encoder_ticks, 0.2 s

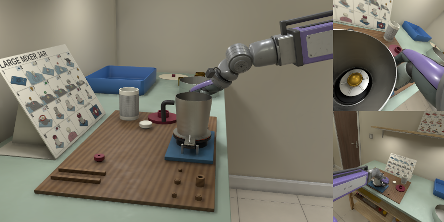R joints 3 76 23 -27 -46 66, 650 -72 77, 15 13 -98, 64 -77 -1, 21, tips 12 29 122, 24 65 123, 6 65 123, -8 28 66, -17 31 57. Torso joints 694. Base. Camera 707 933 406, 3 -95 -30, -100 -4 2
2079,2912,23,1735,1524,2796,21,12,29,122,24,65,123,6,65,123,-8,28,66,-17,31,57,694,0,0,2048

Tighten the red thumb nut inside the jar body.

2094,2911,21,1788,1555,2685,21,14,29,122,24,66,123,6,65,122,-8,28,67,-16,31,57,694,0,0,2048
